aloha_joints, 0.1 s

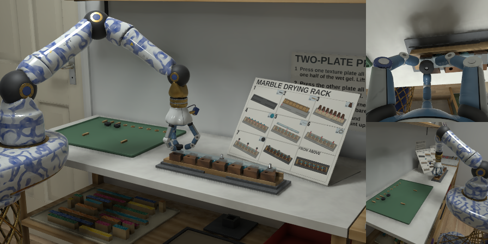R joints 11 54 -50 94 48 57 48, 421 -351 59, -1 0 -100, -58 -81 0, 37, tips 0 -26 133, 23 13 133, -22 13 133. Torso joints 533. Base. Camera -944 -1295 597, 80 54 -26, 56 -83 -1
[0.187, 0.948, -0.878, 1.633, 0.843, 0.987, 0.835, 0.26, 0.000, -0.026, 0.133, 0.023, 0.013, 0.133, -0.022, 0.013, 0.133, 0.533, 0.000, 0.000, 0.000]

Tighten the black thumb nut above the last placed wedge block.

[0.186, 0.947, -0.878, 1.638, 0.844, 0.985, 0.835, 0.26, 0.000, -0.026, 0.133, 0.023, 0.012, 0.133, -0.023, 0.013, 0.132, 0.533, 0.000, 0.000, 0.000]
